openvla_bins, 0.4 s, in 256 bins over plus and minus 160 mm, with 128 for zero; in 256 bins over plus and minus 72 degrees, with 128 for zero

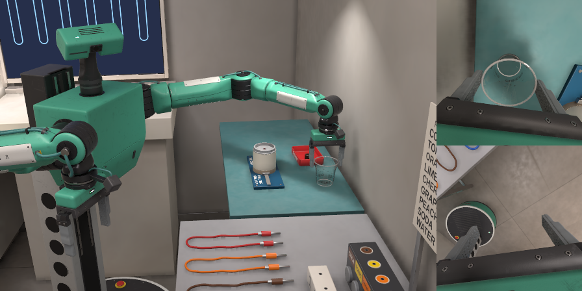R -272 187 1026, 2 92 38, -38 36 -85, 110. L 385 61 1743, 2 92 38, -100 4 -3, 91. Base. Camera 812, -2 -92 -38

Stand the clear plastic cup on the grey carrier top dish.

128 128 128 128 128 128 255 128 128 128 128 128 128 193 128 128 128
